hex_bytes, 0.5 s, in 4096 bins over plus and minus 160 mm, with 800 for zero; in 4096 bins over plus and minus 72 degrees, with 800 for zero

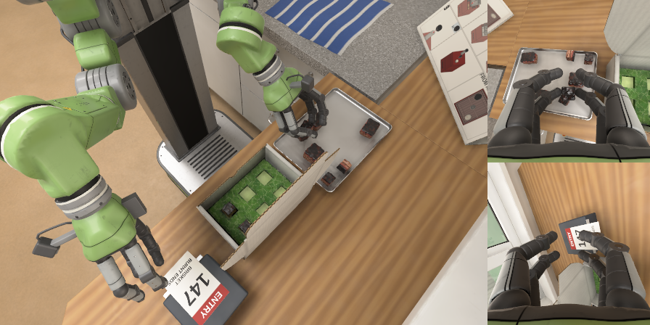R -168 464 22, 29 79 -54, -38 61 69, 32, tips 18 -24 146, 18 24 147, -18 24 147, -18 -24 147. L 130 543 336, 60 73 -33, -61 14 -78, 18, tips 18 17 146, 18 -17 146, -18 -19 147, -18 19 147. Base. Camera 652, -4 91 42, 100 4 0

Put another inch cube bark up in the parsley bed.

809801802800800800BED8008008008008008008008008008008008008DBDC772681C83D8E5D9D8008008008008008008008107F68007F07F5800800800
